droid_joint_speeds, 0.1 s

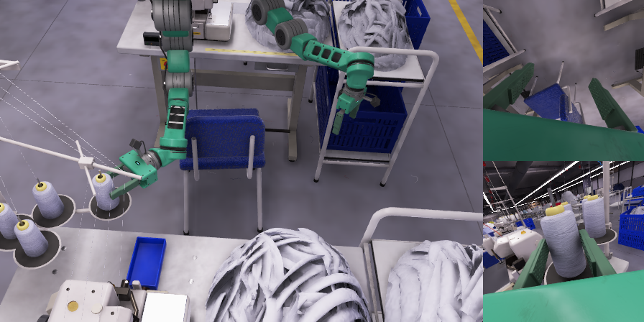R joints 46 -30 45 87 83 55 61, 245 -747 256, -6 -100 5, -100 6 0, 55. L joints -19 17 53 39 126 140 145, 548 48 151, 0 0 -100, 0 -100 0, 104. Torso joints 260. Camera 985 -1075 1197, -42 52 -74, 76 65 3

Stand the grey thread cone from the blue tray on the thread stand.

[0.00, 0.01, -0.05, -0.03, -0.05, -0.01, 0.08, 0.62, 0.00, 0.00, 0.00, 0.00, 0.00, 0.00, 0.00, 0.00, 0.000]
